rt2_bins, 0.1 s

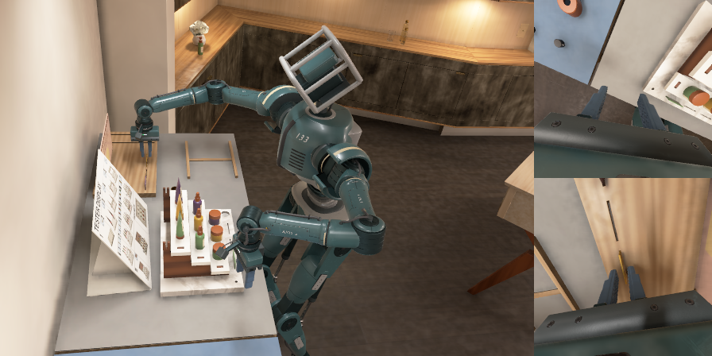R 502 -508 46, -2 1 -100, 97 -25 -2, 18. L 419 342 149, 0 0 -100, 0 -100 0, 54. Base. Camera 860 1216 1188, -39 -72 -58, -91 41 10

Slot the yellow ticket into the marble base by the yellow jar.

0 128 128 127 128 128 128 213 128 128 128 128 128 128 130 128 128 128
